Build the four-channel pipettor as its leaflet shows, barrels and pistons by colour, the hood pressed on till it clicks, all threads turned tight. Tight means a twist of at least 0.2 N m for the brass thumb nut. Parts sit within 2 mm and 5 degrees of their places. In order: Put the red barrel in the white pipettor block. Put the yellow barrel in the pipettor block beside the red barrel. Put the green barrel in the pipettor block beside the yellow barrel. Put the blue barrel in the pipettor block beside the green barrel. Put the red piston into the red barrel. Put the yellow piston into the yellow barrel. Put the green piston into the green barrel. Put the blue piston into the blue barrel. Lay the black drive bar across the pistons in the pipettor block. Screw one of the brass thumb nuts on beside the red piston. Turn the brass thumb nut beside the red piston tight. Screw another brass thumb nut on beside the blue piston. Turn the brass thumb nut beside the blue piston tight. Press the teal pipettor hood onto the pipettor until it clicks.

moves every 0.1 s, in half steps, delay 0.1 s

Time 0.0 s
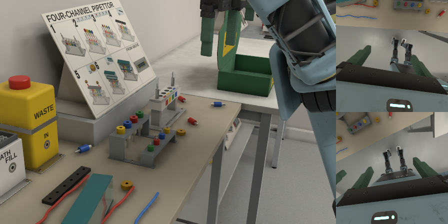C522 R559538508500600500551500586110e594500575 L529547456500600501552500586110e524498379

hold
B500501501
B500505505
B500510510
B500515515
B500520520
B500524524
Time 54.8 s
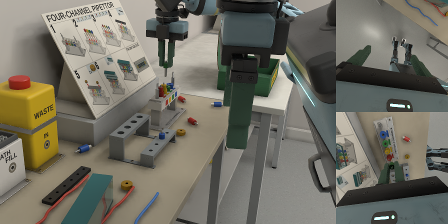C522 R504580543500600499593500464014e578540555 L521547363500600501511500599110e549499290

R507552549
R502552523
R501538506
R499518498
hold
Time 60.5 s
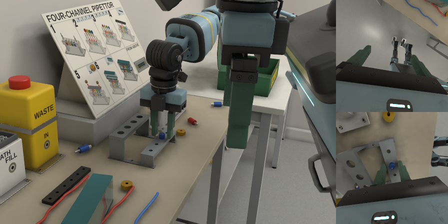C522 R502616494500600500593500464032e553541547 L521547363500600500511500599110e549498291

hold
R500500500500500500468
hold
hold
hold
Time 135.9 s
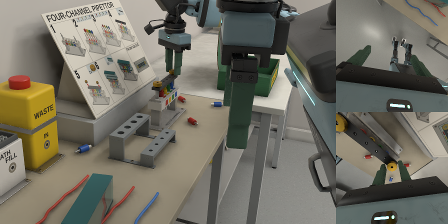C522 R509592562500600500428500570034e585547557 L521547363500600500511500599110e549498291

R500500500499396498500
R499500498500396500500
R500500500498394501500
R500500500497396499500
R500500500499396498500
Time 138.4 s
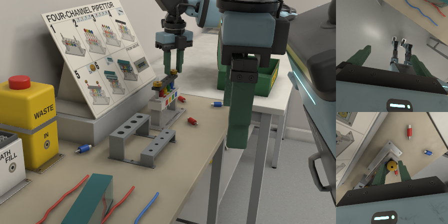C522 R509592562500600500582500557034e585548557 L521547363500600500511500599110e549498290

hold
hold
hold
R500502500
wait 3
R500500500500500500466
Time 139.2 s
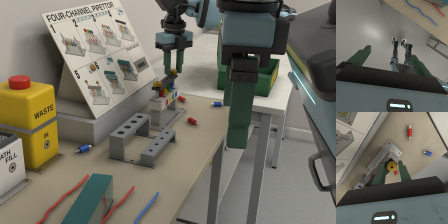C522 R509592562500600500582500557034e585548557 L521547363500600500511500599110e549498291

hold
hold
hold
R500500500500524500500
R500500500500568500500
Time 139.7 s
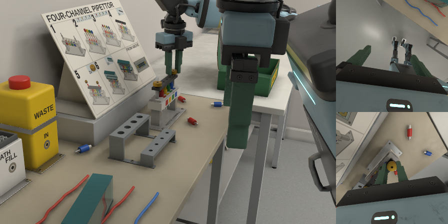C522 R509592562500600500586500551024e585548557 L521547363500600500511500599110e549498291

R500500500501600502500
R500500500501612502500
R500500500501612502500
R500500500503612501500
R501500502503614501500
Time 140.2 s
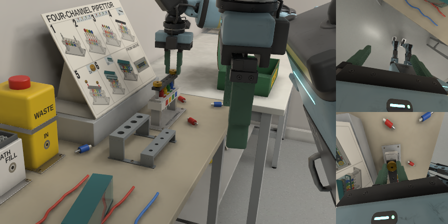C522 R509592562500600500590500457024e585548557 L521547363500600500511500599110e549498291

R501500502503614501500
R501500502503614501500
R500500500503614501500
R502500499503612501500e505496502
R502500499503612501500
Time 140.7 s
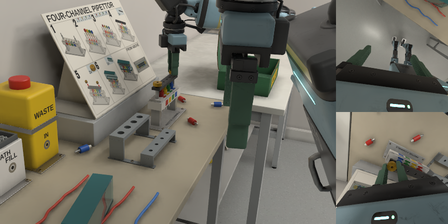C522 R509592562500600499508499400024e585548557 L521547363500600500511500599110e549498290

R502498499503614501500
R502498499503614501500
R502498499503612501500
R502498499502612499500
R502498499502614499500
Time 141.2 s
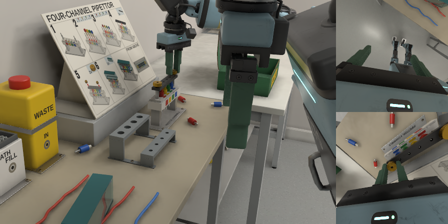C522 R509592562499600499418499443024e585549557 L521547363500600500511500599110e549497290

R502498499502614499500
R502498499502612499500e498494501 Le500502500
R502498499502612499500
R500498500502612499500
R499498498502614499500
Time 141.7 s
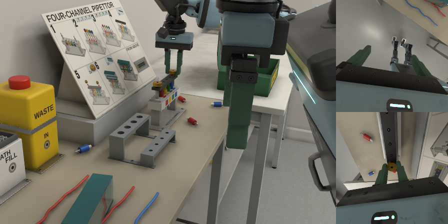C522 R509592562500600500409500542024e585548557 L521547363500600500511500599110e549498290

R499498498502614499500
R500498500503614501500
R500498500501588502500
R500498500501542502500
R500498500500512500500
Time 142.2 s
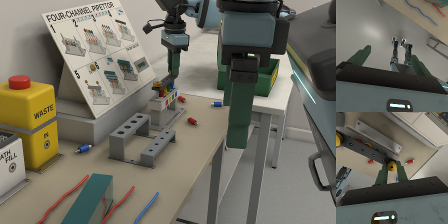C522 R509592562500600500469500595024e585548557 L521547363500600500511500599110e549498290

hold
hold
R500498500500500500510
hold
hold
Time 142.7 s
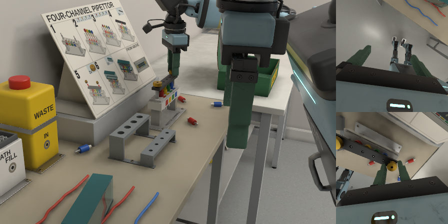C522 R509592562500600500470500595034e585548557 L521547363500600500511500599110e549498290

hold
R500500500500474500500
R500500500500430500500
R500500500500400500500
R500502500499388498500
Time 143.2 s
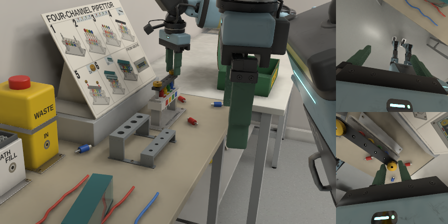C522 R509592562500600500432500574034e585549557 L521547363500600500511500599110e549498290

R500502500499386498500
R500500500498388501500
R500500500498386501500
R500500500499386498500
R500500500499388498500
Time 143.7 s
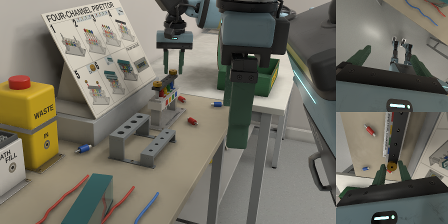C522 R509592562500600500402500479034e585549557 L521547363500600500511500599110e549498290

R500500500499386498500
R500500500498386501500
R500500500498386501500e503496503
R500500500500388500500
R500498500499388498500
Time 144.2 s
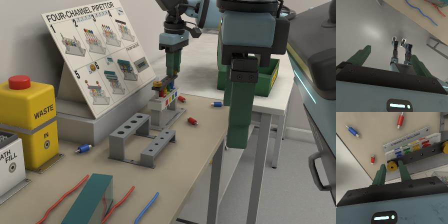C522 R509592562500600500470500405034e585549557 L521547363500600500511500599110e549497290

R500500500499386498500
R500500500497388499500
R500500500497388499500
R500500500498386501500
R500500500500386500500
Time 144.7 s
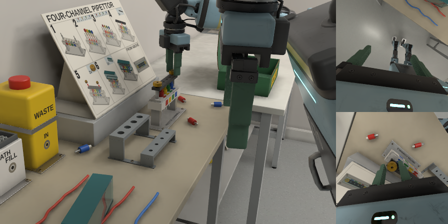C522 R509592562500600500567500426034e585549557 L521547363500600500511500599110e549497290

R502500499499388498500e501494502
R499500498499388498500
R498500501498388501500
R500502500497386499500
R500500500499386498500
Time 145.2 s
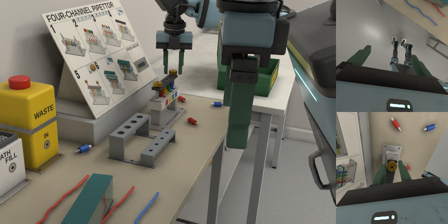C522 R509592562500600500598500521034e585549557 L521547363500600500511500599110e549497290

R500500500500412500500
R500500500500458500500
hold
hold
R500500500500500500500
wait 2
R500500500500500500466
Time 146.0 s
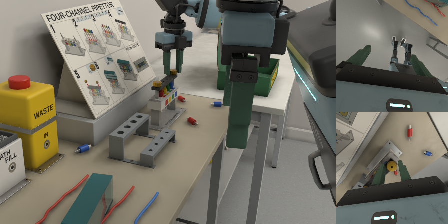C522 R509592562500600500582500557034e585549557 L521547363500600500511500599110e549497290

hold
hold
R500500500
R500500500500526500500
R500500500500570500500
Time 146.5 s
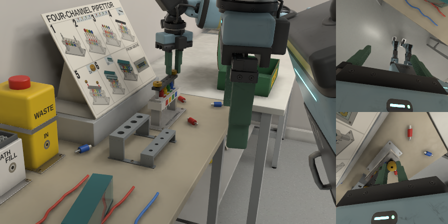C522 R509592562500600500586500552024e585549557 L521547363500600500511500599110e549497290

R500500500500602500500
R500500500501612502500
R500500500503612501500
R500500500503612501500
R500500500501612502500
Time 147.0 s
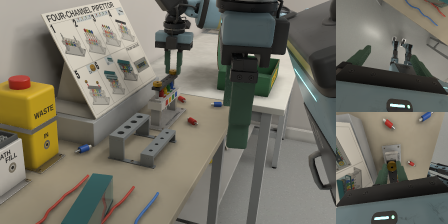C522 R509592562500600500590500456024e585549557 L521547363500600500511500599110e549497290

R500500500501612502500
R500500500501614502500
R500500500503614501500
R500500500503614501500
R500500500503612501500e503496501
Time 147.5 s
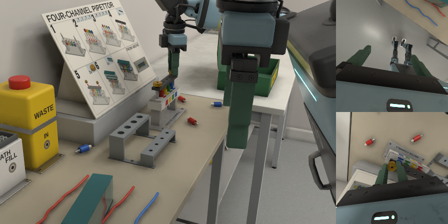C522 R509592562500600500507500400024e585550557 L521547363500600500511500599110e549497290

R500498500503612501500
R500498500503614501500
R500498500503614501500
R500498500503612501500
R500498500502612499500
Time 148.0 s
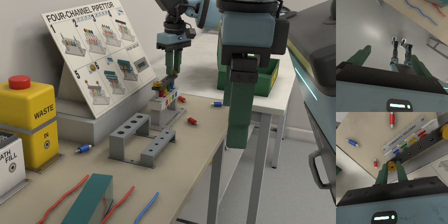C522 R509592562500600500412499452024e585550557 L521547363500600500511500599110e549497290

R500498500502614499500
R500498500502612499500
R500498500502612499500
R500498500502614499500e501494502
R500498500502614499500
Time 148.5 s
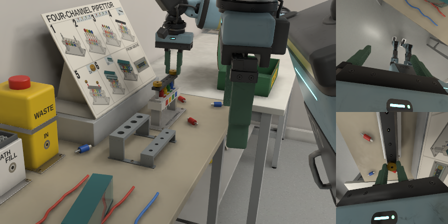C522 R509592562500600500415500552024e585549557 L521547363500600500511500599110e549496290

R500498500503614501500
R500498500503612501500
R500498500501588502500
R500498500500542500500
R500498500500512500500
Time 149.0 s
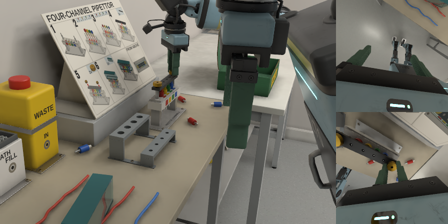C522 R509592562500600500469500595024e585549557 L521547363500600500511500599110e549496290

hold
hold
R500498500500500500510
hold
hold
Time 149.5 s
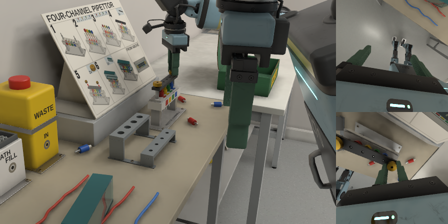C522 R509592562500600500470500595034e585549557 L521547363500600500511500599110e549496290

hold
R500500500500476500500
R500500500500434500500
R500500500500404500500
R500500500499396498500
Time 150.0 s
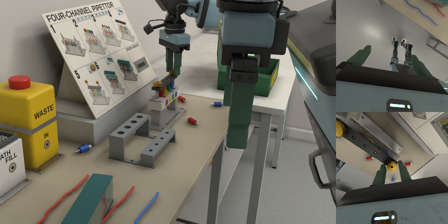C522 R509592562500600500434500575034e585549557 L521547363500600500511500599110e549496290

R500502500499394498500
R500502500498394501500
R500500500498394501500
R500500500499394498500
R500500500499394498500e499494503
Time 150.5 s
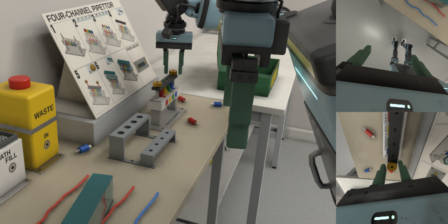C522 R509592562500600500403500478034e585550557 L521547363500600500511500599110e549496290

R500500500500392500500
R500498500498392501500
R502500499499394498500
R500500500499394498500
R500500500498394501500
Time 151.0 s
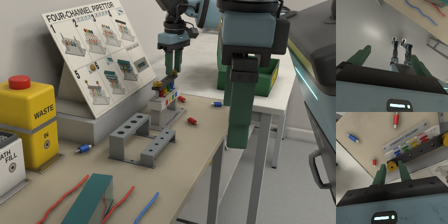C522 R509592562500600500456500410034e585549557 L521547363500600500511500599110e549496290

R500500500498394501500
R500500500500394500500
R500500500499392498500
R500500500499394498500
R500500500497394499500
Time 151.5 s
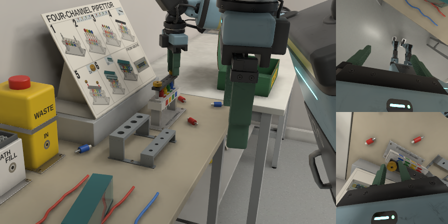C522 R509592562500600500550500414034e585550557 L521547363500600500511500599110e549496290

R500500500498394501500
R500500500500392500500e502494499 Le500502500
R500500500500392500500
R500498500499394498500
R500500500499394498500
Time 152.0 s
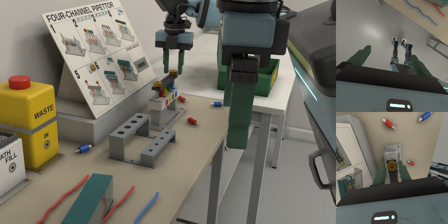C522 R509592562500600500600500494034e585549557 L521547363500600500511500599110e549497290

R500500500499394498500
R500500500497394499500
R500500500497392499500
R500500500500394500500
R500502500500416500500
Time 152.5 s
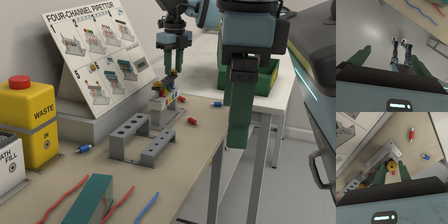C522 R509592562500600500561500580034e585550557 L521547363500600500511500599110e549497290

R500500500500458500500
hold
hold
hold
R500500500500500500466
hold
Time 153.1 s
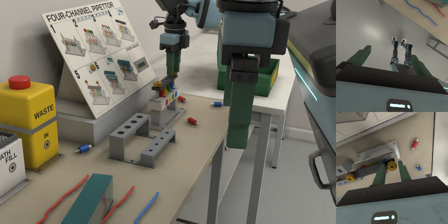C522 R509592562500600500545500589031e585550557 L521547363500600500511500599110e549497290

hold
hold
R500500500500526500500
R500500500500568500500
R500500500500600500500
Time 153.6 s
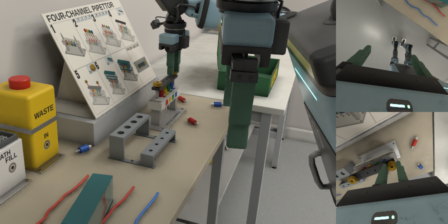C522 R509592562500600500564500577024e585550557 L521547363500600500511500599110e549497290

R500500500500610500500
R500500500503612501500
R500500500503612501500
R500500500503612501500
R500500500501610502500
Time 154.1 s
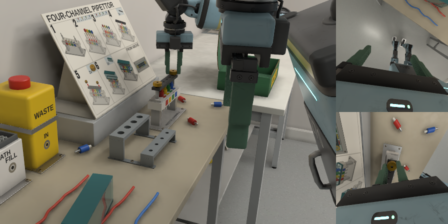C522 R509592562500600500597500475024e585550557 L521547363500600500511500599110e549497290

R500500500501612502500
R500500500501612502500
R500500500503612501500
R500500500503610501500
R500500500503612501500e501496502
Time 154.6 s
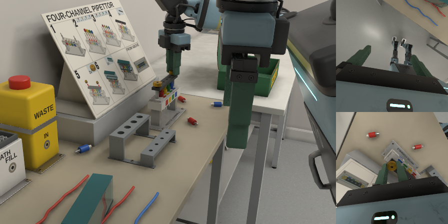C522 R509592562500600500538500408024e584551557 L521547363500600500511500599110e549497290

R502500499503612501500
R502500499503612501500
R502500499503610501500
R502500499502612499500
R502500499502610499500
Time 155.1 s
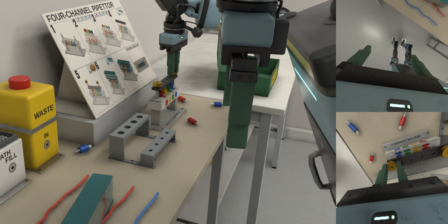C522 R509592562500600499432499426024e585550557 L521547363500600500511500599110e549497290

R502500499502612499500
R502500499502612499500
R502500499502612499500e501496502
R502500499502612499500
R500500500502612499500
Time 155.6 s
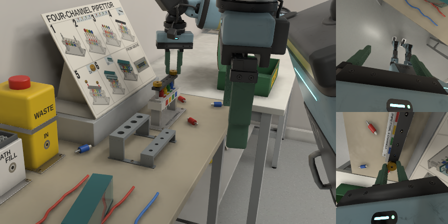C522 R509592562500600500400500509025e585550557 L521547363500600500511500599110e549497290

R500500500502614499500
R500500500500588500500
R500500500500546500500
hold
R500500500500504500500
